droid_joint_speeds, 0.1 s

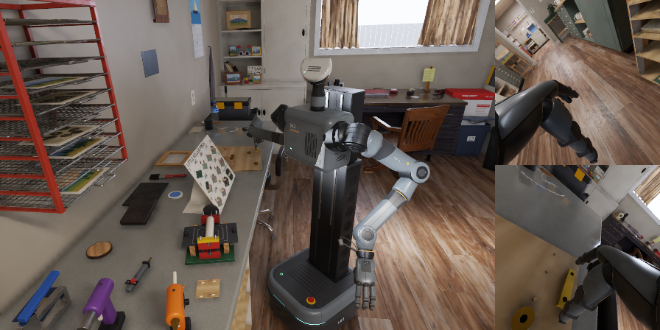R joints -43 18 68 90 11 -76 68, -168 -752 792, -1 -2 -100, -73 -68 2, 64, tips 17 -8 123, 29 101 125, 6 43 75, -13 41 67. L joints -52 37 -10 116 -21 -43 84, 240 435 634, 0 0 -100, -71 -70 0, 96, tips 17 13 122, 29 -106 123, 6 -107 125, -18 -107 121. Torso joints 605. Base. Camera 1055 927 1568, -51 -76 -41, -82 57 -4

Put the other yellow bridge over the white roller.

[0.06, -0.02, -0.06, -0.12, -0.07, 0.12, 0.04, 0.34, 0.000, 0.000, 0.000, 0.000, 0.000, 0.000, 0.000, 0.000, 0.000, 0.000, 0.000, 0.000, 0.00, 0.00, 0.00, 0.00, 0.00, -0.01, 0.00, 0.00, 0.000, 0.000, 0.000, 0.000, 0.000, 0.000, 0.000, 0.000, 0.000, 0.000, 0.000, 0.000, 0.000, 0.000, 0.000, 0.00]
